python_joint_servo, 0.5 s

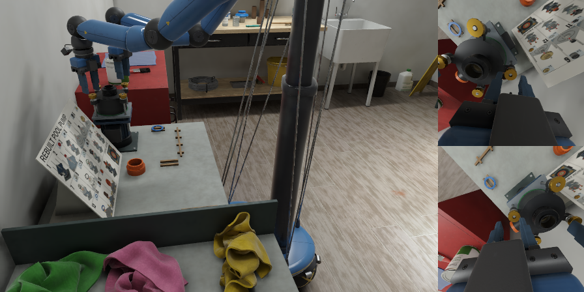R joints -15 30 79 0 -109 -154, 589 -75 287, 0 0 -100, 19 98 0, 37. L joints -14 44 52 0 -96 166, 661 74 277, 0 0 -100, 46 89 0, 37. Torso joints 833. Base. Camera 31 1197 724, 10 -86 -50, -99 -13 1
right.servo_j([-0.268, 0.530, 1.372, 0.001, -1.899, -2.681])
right.gripper.move(0.037)
left.servo_j([-0.239, 0.772, 0.907, -0.001, -1.682, 2.901])
left.gripper.move(0.037)
torso.move(0.833)
base.move(0.000, 0.000, 0.000)

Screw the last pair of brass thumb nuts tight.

right.servo_j([-0.286, 0.522, 1.354, 0.000, -1.875, -2.902])
